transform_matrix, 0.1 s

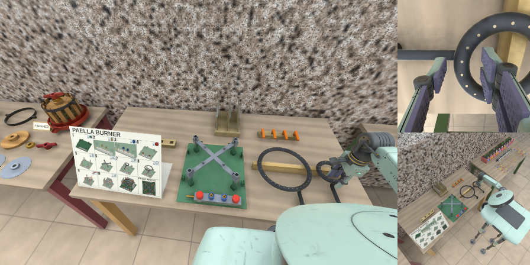R 599 -340 76, 0 0 -100, 100 2 0, 42. Base. Camera 131 168 785, 68 13 -72, 15 -99 -3
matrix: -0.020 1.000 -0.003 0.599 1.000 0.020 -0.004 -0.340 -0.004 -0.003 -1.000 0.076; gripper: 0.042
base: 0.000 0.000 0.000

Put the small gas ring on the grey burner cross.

matrix: -0.020 1.000 0.001 0.599 1.000 0.020 -0.004 -0.340 -0.004 0.001 -1.000 0.073; gripper: 0.004
